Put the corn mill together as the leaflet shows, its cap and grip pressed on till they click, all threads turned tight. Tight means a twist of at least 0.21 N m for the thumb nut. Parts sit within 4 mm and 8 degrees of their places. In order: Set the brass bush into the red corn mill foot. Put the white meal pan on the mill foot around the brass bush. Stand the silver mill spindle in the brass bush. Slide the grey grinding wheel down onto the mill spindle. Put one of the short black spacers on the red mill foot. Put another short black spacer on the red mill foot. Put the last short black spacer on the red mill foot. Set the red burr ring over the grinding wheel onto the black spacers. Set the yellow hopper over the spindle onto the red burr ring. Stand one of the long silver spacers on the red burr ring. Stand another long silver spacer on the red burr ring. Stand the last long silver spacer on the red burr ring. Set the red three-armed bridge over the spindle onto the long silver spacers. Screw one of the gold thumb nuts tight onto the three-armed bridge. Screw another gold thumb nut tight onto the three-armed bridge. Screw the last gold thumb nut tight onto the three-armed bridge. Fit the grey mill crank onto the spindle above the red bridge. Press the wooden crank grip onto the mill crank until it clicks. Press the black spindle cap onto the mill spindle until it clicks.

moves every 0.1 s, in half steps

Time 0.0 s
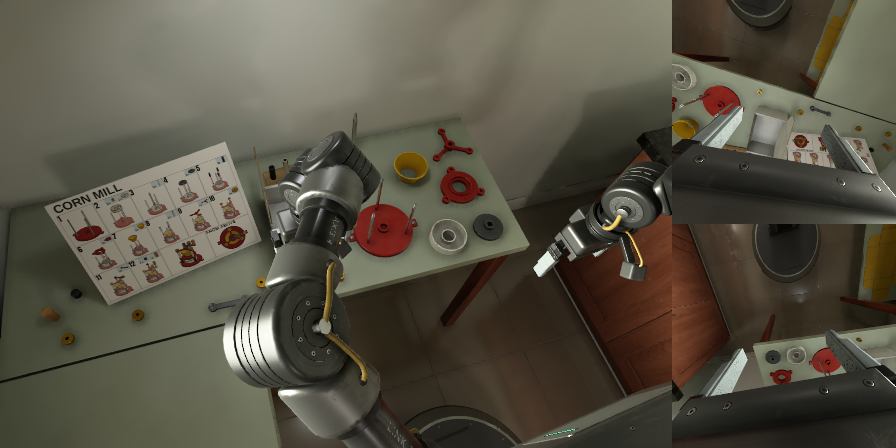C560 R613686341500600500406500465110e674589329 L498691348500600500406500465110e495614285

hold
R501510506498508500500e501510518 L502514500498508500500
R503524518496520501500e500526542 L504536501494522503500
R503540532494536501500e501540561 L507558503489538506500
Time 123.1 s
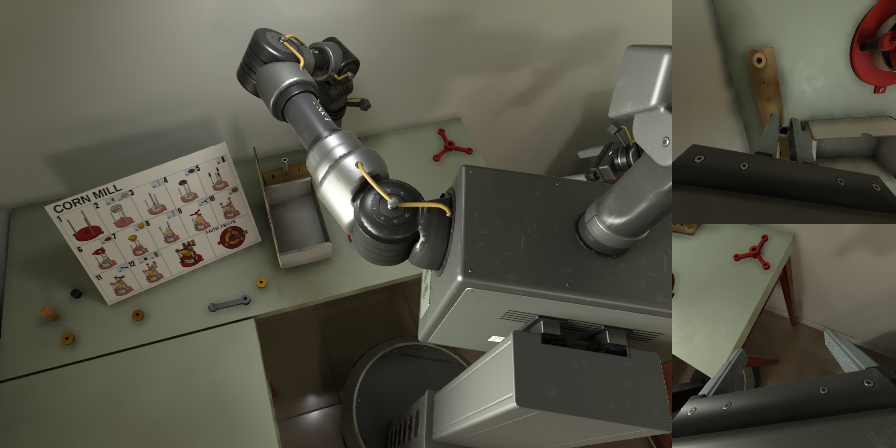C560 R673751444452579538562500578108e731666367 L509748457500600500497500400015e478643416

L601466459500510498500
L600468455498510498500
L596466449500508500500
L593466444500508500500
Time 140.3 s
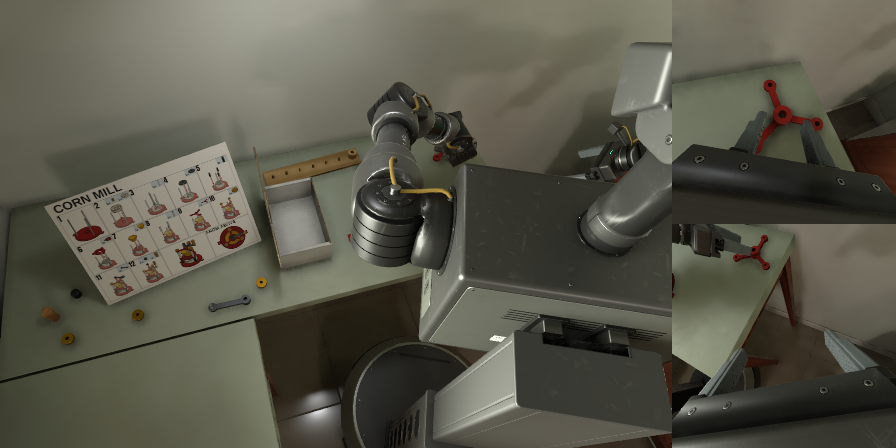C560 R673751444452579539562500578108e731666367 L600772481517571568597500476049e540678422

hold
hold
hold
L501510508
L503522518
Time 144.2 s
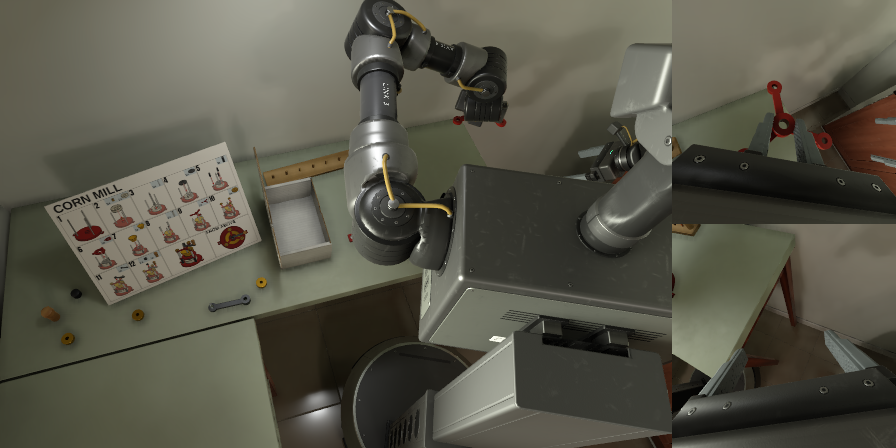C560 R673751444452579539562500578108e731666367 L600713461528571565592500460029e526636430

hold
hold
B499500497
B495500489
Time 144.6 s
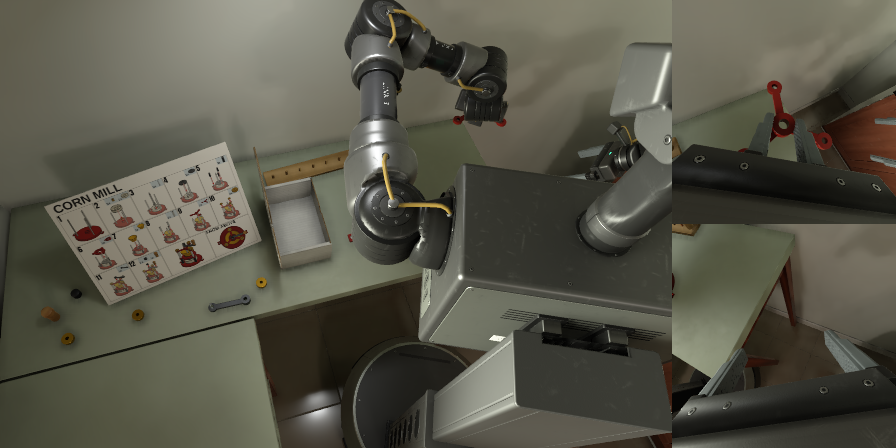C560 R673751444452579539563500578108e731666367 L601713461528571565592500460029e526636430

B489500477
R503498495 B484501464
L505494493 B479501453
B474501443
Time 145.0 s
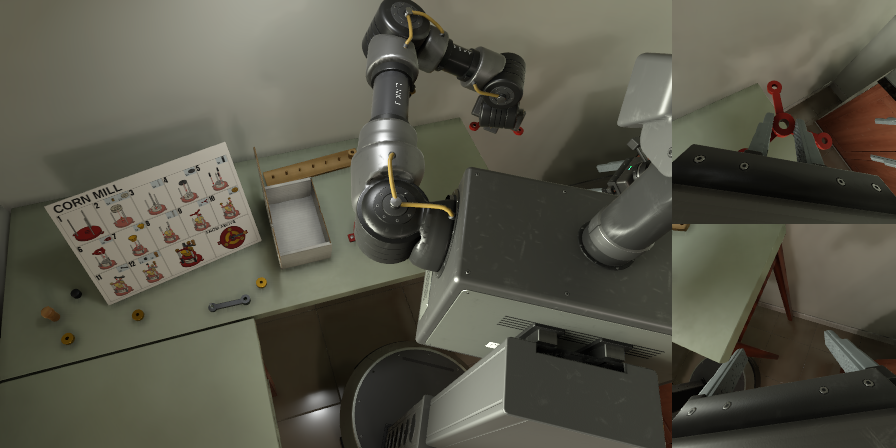C560 R685751429456579543570500572108e735666347 L614713453534571561588500452029e537636429

R501498496 B470502436
L500498498 B467502427
R499498496 L499498496502502500500 B464503422
B463503420
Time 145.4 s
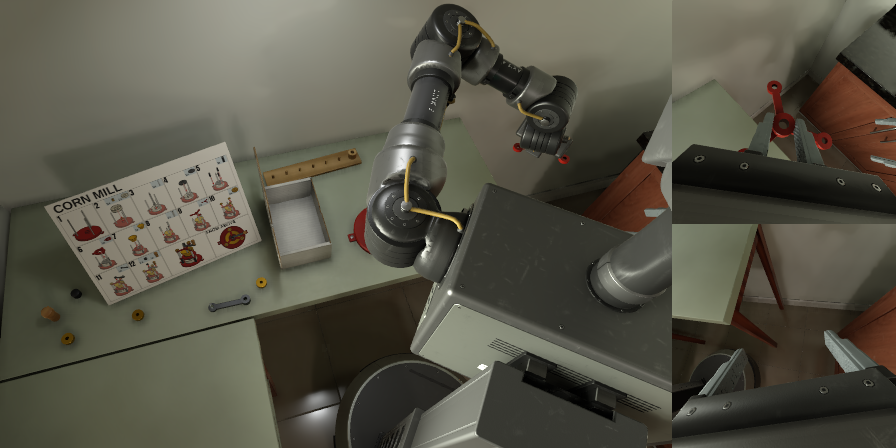C560 R704751394465579551583500556108e737666304 L640713432546571553576500435029e559636424

B463503419
B463503420
B464503424
B466502428
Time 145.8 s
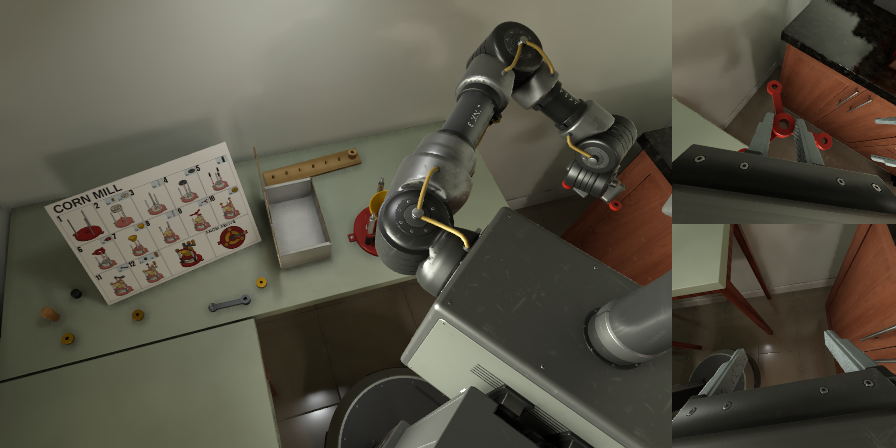C560 R717751349478579558594500535108e727666254 L664713401557571541558500419029e583636412

B470502436
B474502443
B478501451
R501500504 L499500504 B483501464
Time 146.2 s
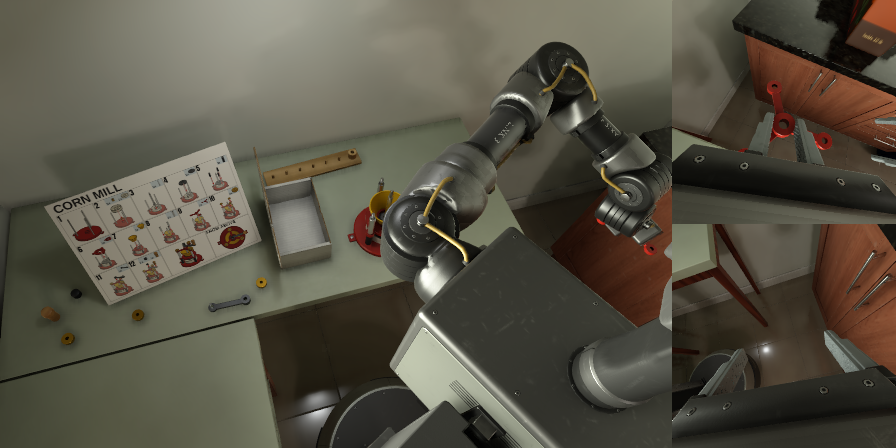C560 R719750316488578561598500519108e714666220 L675712376564571531544500410029e598636401

R499500506 B488501475
R499500506 B494501486
R499500506 L499500506 B499501499
R501502506 B501501510
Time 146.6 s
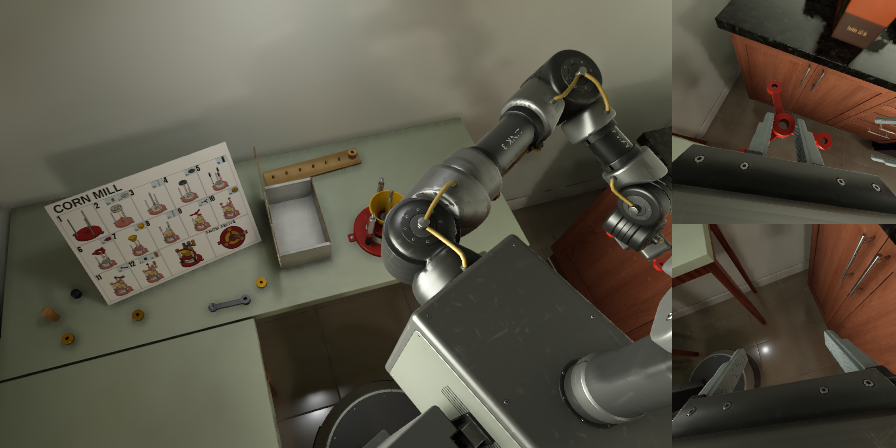C560 R718750307491578561599500515108e709666212 L677712369565571528540500408029e601636398

B501501521
L498500502 B500501531
R496498501 L494498501500498500500 B500501541
B500501550
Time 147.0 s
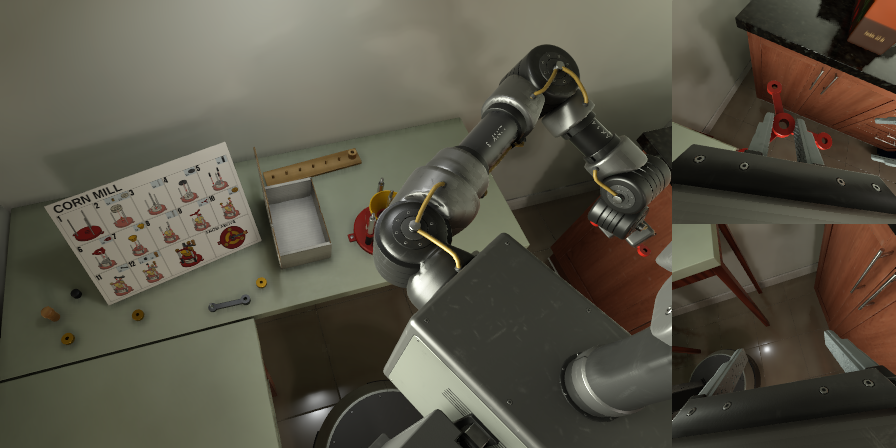C560 R715751321486579560597500523108e713666225 L669713379562571534547500412029e590636400

R496498503 B500501559
R499500504 L498500502 B499501566
L498500502 B500501572
L496498501 B500501577
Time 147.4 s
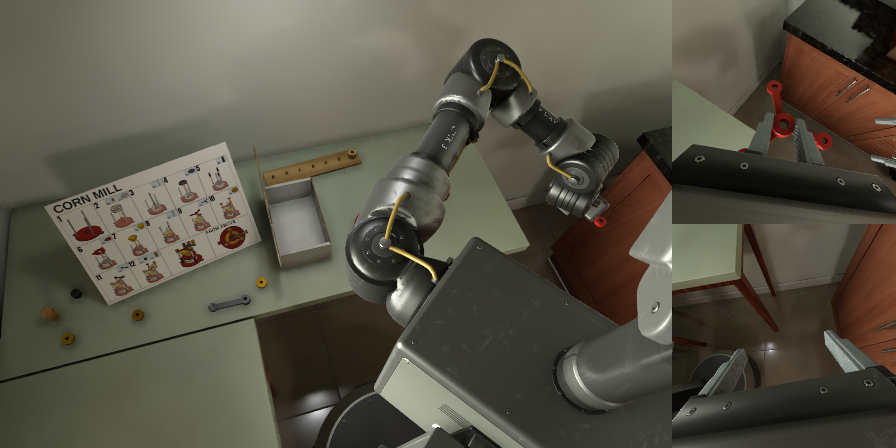C560 R702751348475579556591500540108e718666253 L646713396554571545563500422029e565636403

R498498500 B500501581
B499501584
B499501585
B499501585
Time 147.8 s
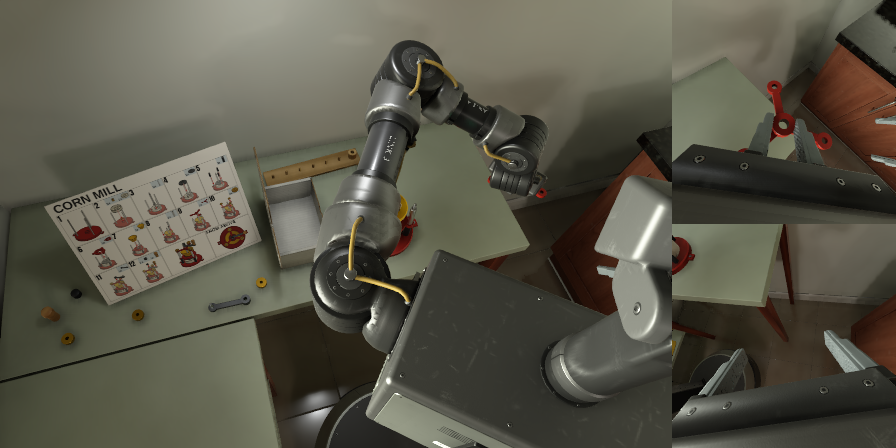C560 R679751379462579549579500561108e717666290 L612713412543571556580500439029e533636399

L498498498 B499501584
B499501580
B500501577
B500501572
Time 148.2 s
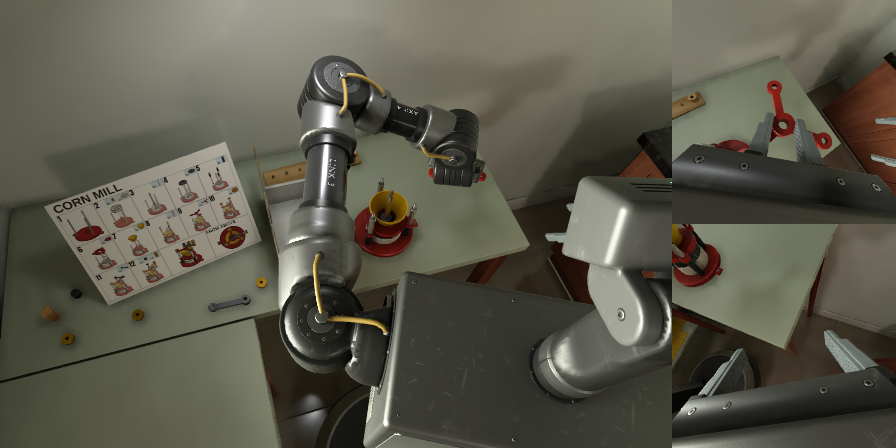C560 R653751400453579540565500576108e707666325 L581713419530571564590500457029e502636389

B499501564
L502498500 B499501555
B499501549
L504498497 B499501540
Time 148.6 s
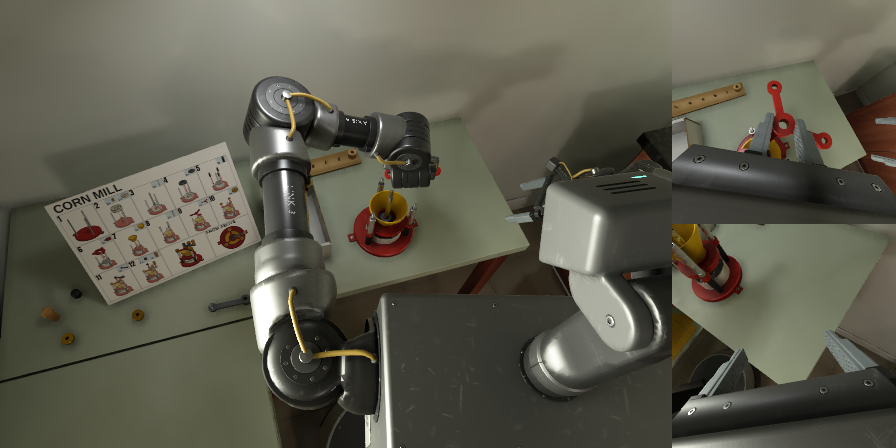C560 R626751415446579530549500587108e695666348 L551713420517571568597500476029e483636377

R504500497 B499501531
B499501520
L502498500 B499501509
R504500499 L506498499
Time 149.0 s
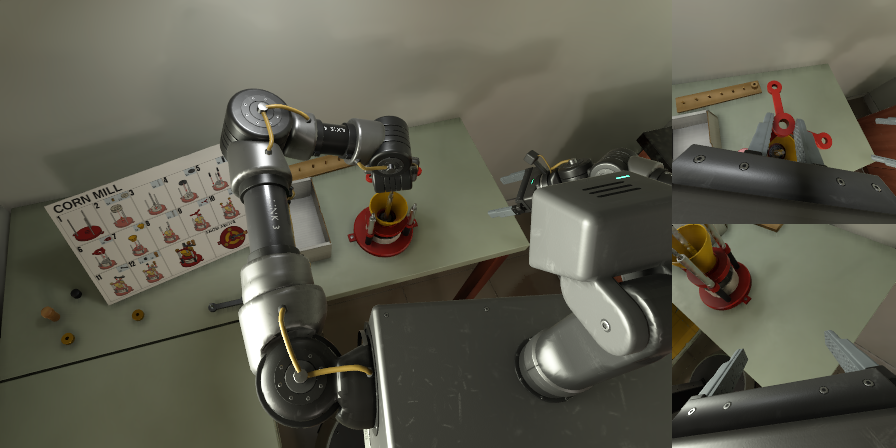C560 R616751418444579527543500590108e690666356 L541713418513571569598500482029e476636371

hold
hold
hold
hold
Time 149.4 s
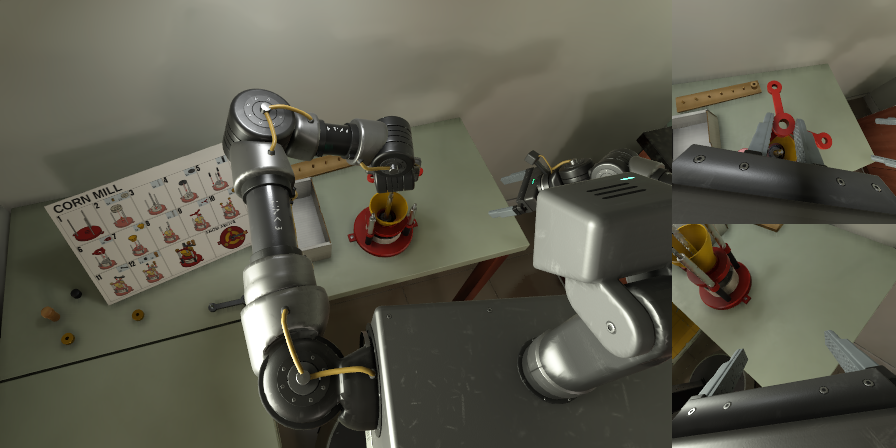C560 R617751418444579527543500590108e690666356 L542713418512571569598500482029e477636371

L502512490500502500500 B500500500
L507526479500504500500
L510530470500506500500
L508522471500508500500
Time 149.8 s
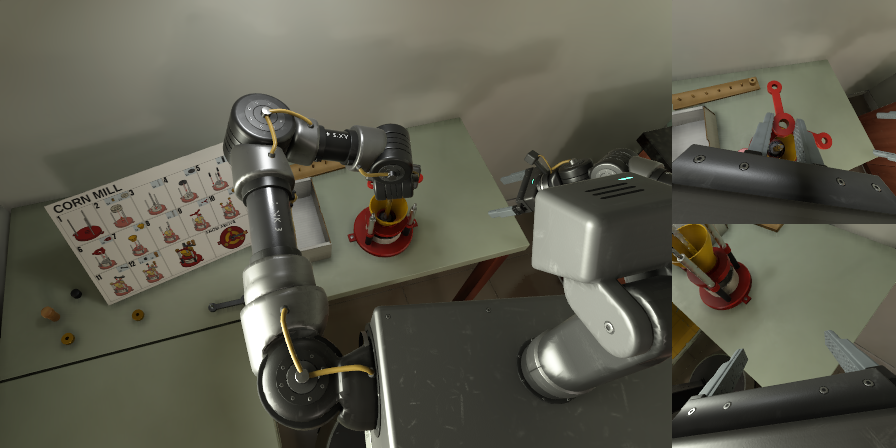C560 R616751418444579527543500590108e690666356 L543717415514571569598500480029e477639371

L508516471500508498500
L506518473500506498500
L503526479
L502534490500502500500
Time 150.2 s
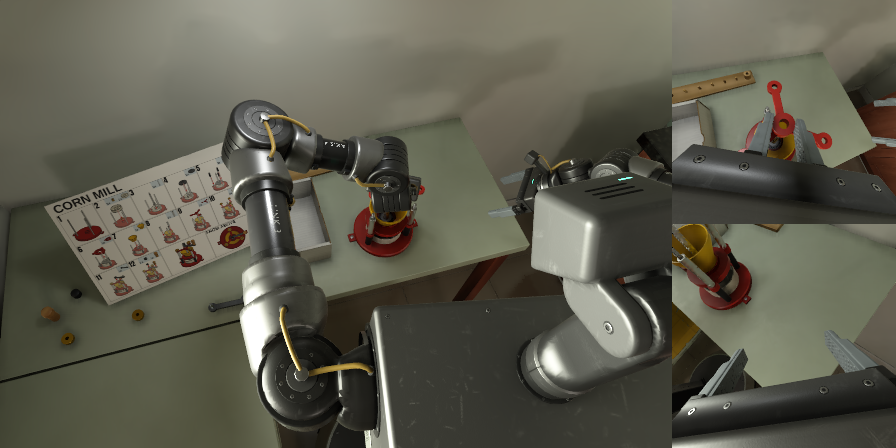C560 R616751418444579527543500590108e690666356 L544720411517571568597499476029e476643371

L501528496
hold
hold
hold
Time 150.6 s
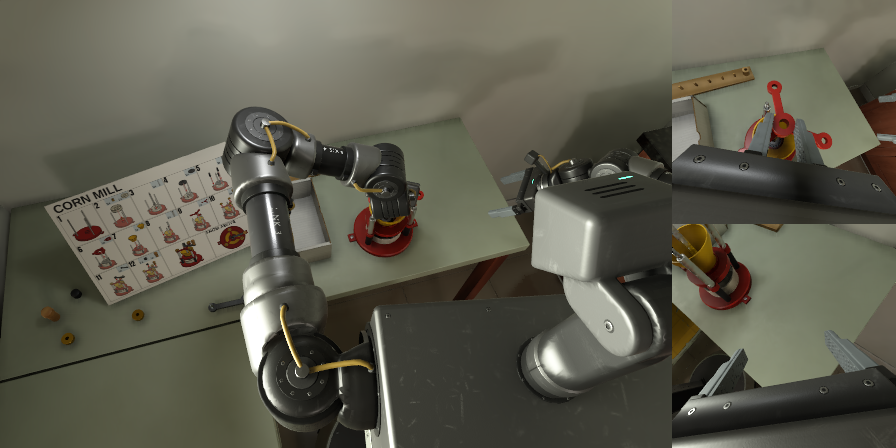C560 R616751418444579527543500590108e690666356 L544724410518571568597499476029e475646371

hold
hold
hold
L500502498500492500500
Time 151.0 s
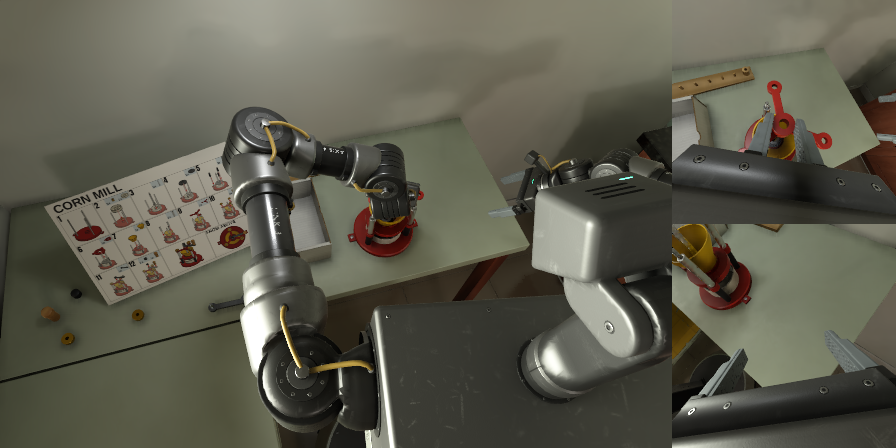C560 R616751418444579527543500590108e690666356 L544724410517571568597499476029e475646371

L498504498500482500500
L499508496500480500500
L502510498502484502500
L500514498502490502500
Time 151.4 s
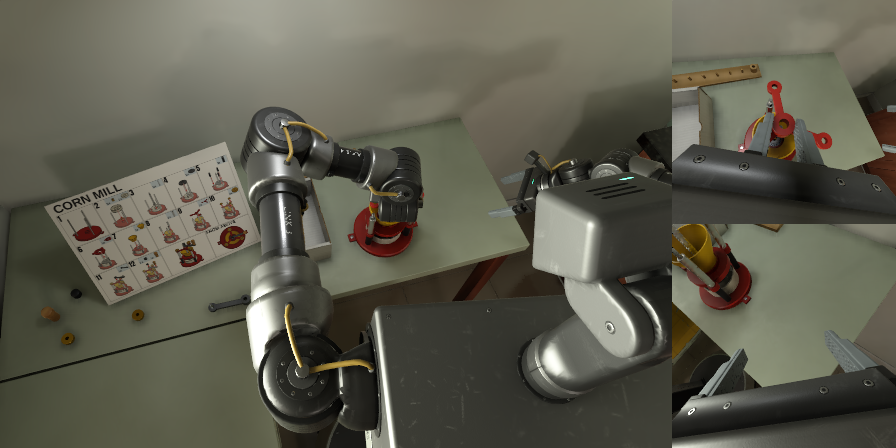C560 R617751418444579527543500590108e690666356 L544726409509571570599500487029e482647372

L498516500500492500500
L498518498500494500500
L498518498
L500518498
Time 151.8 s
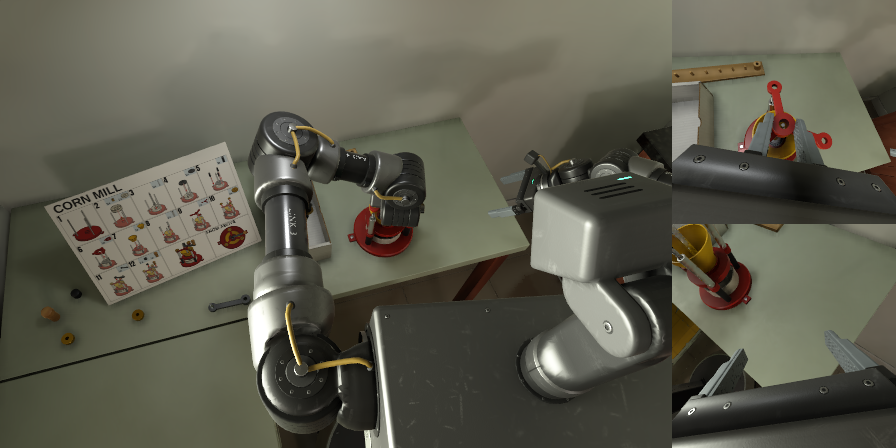C560 R616751418444579527543500590108e690666356 L544729409507571570600500490029e485650373

L500518500
L500520500
L500520498
L498520498
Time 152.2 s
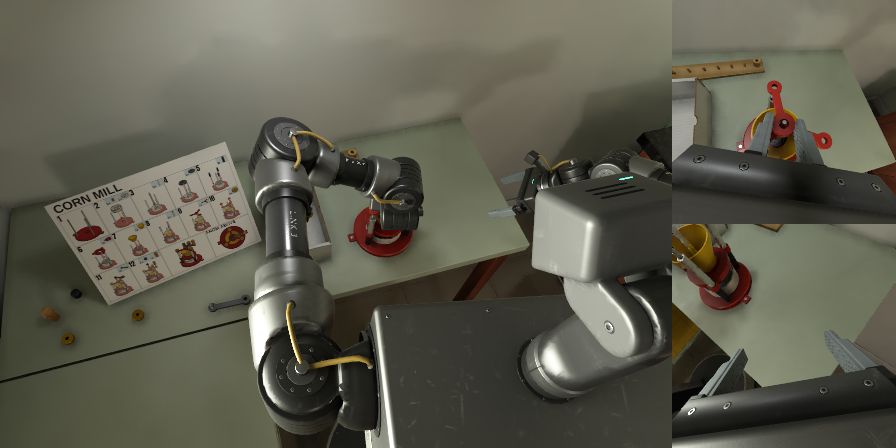C560 R616751418444579527543500590108e690666356 L544733409507571570600500490029e485653372

L500520500e502508500
L500524500
L500528498
L500528498
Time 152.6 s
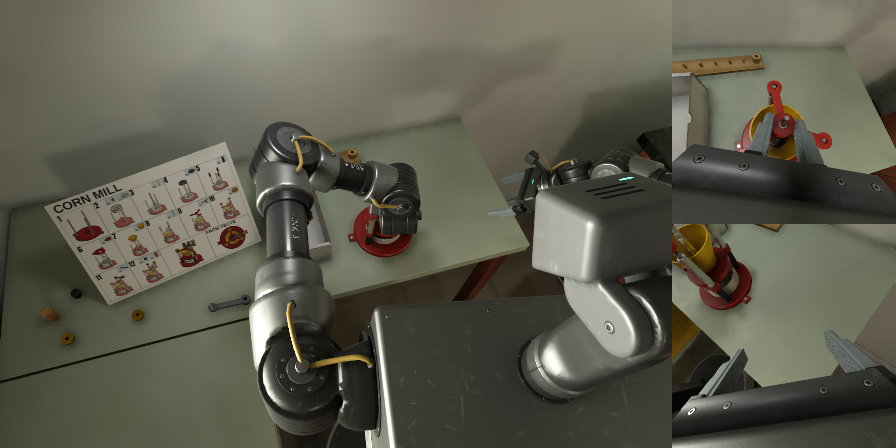C560 R617751418444579527543500590108e690666356 L544739409507571570600500490029e485655372

L498528498
L500516500
hold
hold
hold
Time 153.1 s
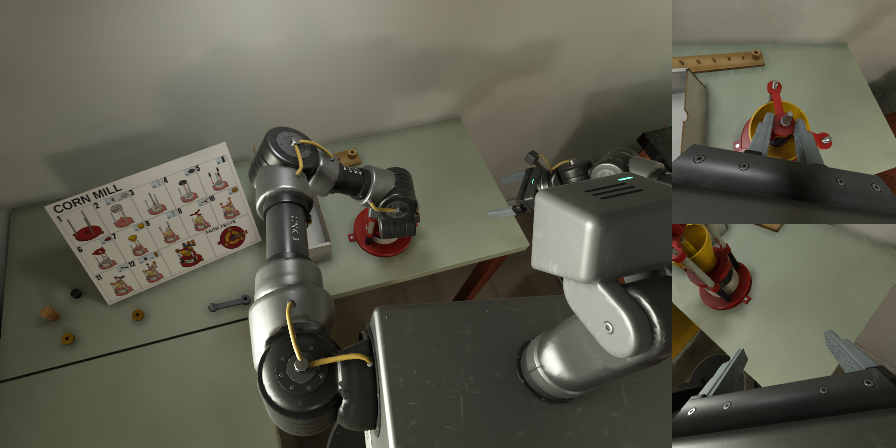C560 R616751418444579527543500590108e690666356 L544742409507571570600500490029e485658372

hold
L500500500500500500510
L500496498
L498470488
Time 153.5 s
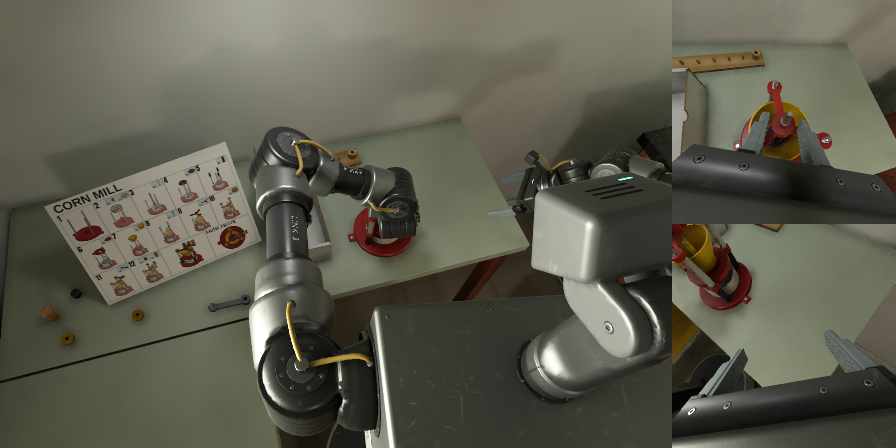C560 R616751418444579527543500590108e690666356 L544741409507571570600500490039e485658372

L498442476
L498420462e524436511
L497414450e555396514
L488416433498496500500e584362508
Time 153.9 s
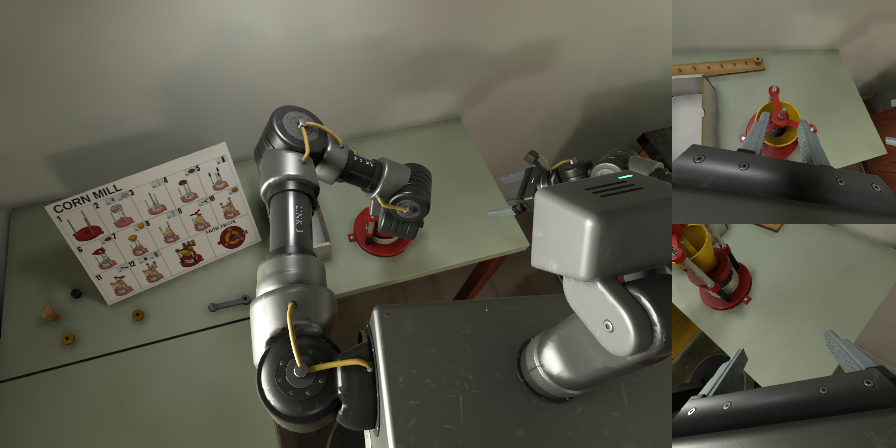C560 R616751418444579527543500590108e690666356 L543727402508571570599499490039e489647373

L474428423494488499500e602354495
L450456423490474498500e599372485
L427482430483458494500e582400478
L402502438477442493500e543420479
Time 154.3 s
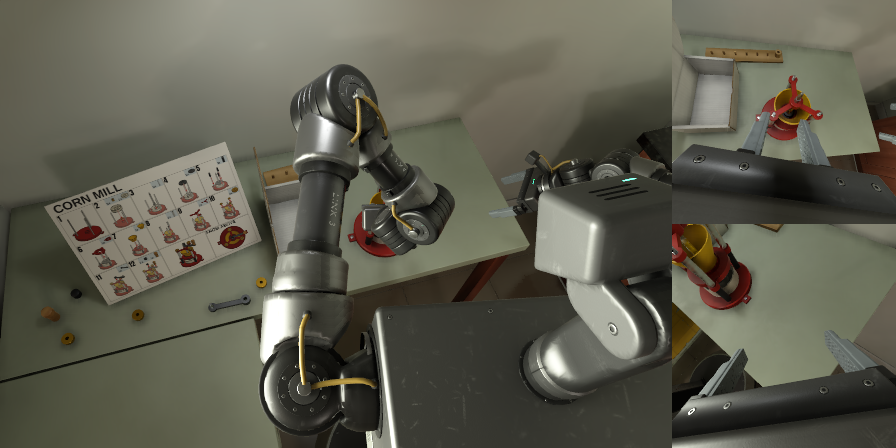C560 R617751418444579527543500590108e690666356 L534719387497576565600496509039e506623371

L384508443472430490500e494438485
L375510448470422486500e432460492
L371512451469416484500e382478495
L370512453469414480500e344494487
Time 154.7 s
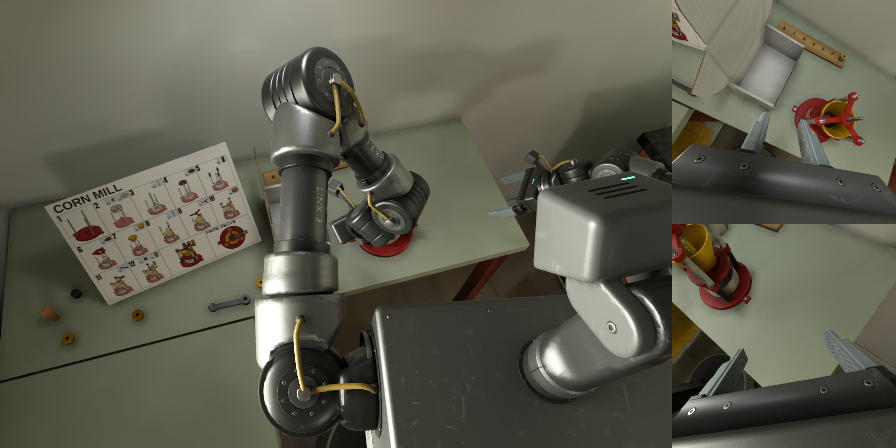C560 R617751418444579527543500590108e690666356 L511721378477587543582494557039e497614369

L375512452470414476500
L382512455475412471500
L391512458481412468500e311526441
L395512461485414468500e310536421
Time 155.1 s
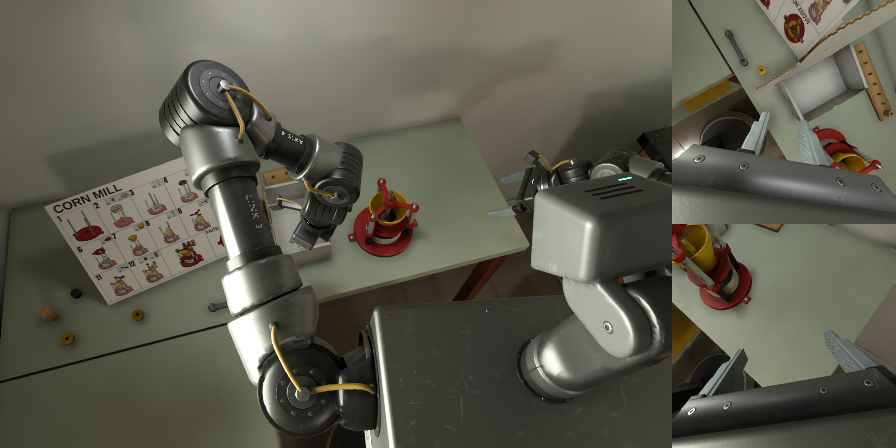C560 R616751418444579527543500590108e690666356 L491723371477596518543494590039e463616362

L398512465487416468500e313544401
L405512474491424469500e345544394
L411514485494434473503e364554391
L422524493495448479500e402554410
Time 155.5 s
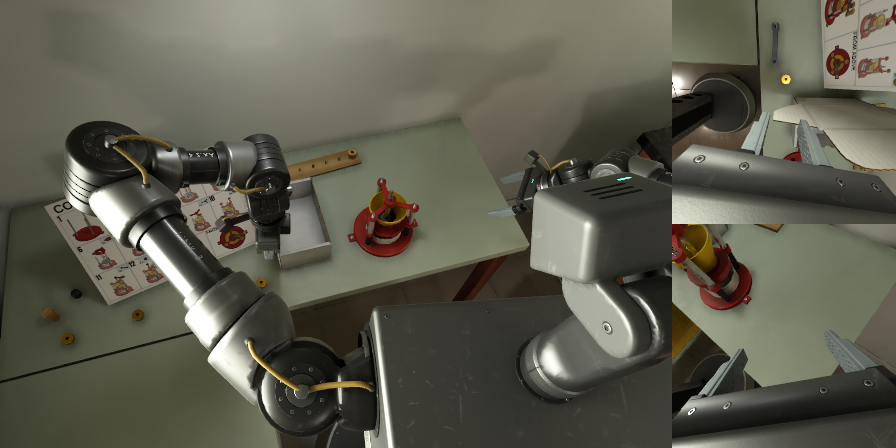C560 R616751418444579527543500590108e690666356 L471726366494600502487497599042e431625343

L435538500496460484505
L455566507499476490500e464560465
L471590510499490496500e484574490
L485610508
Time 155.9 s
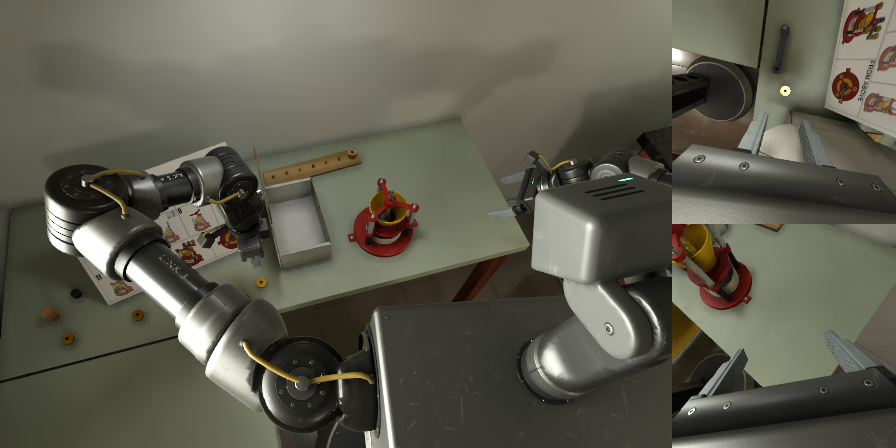C560 R616751418444579527543500590108e690666356 L463737367500600500473500596044e421636334

L493620505
L498626502
L500624500
L500610500
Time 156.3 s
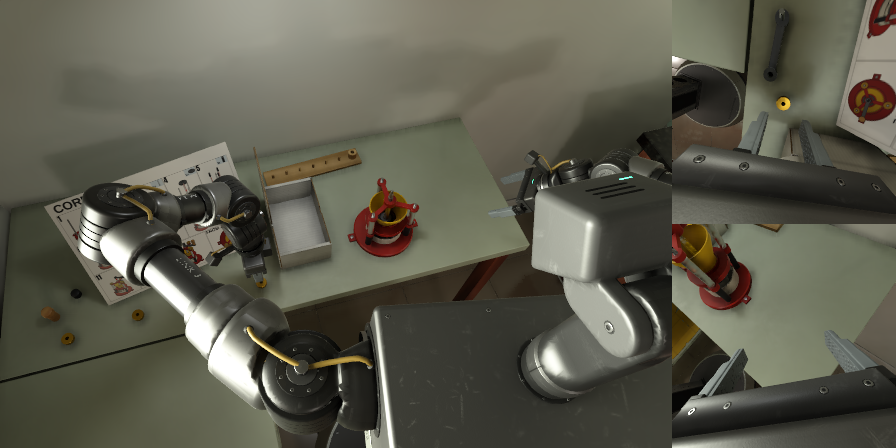C560 R616751418444579527543500590108e690666356 L461763367500600499473501596044e424652338

L502588500e520552515
L502552500
L502520500
hold
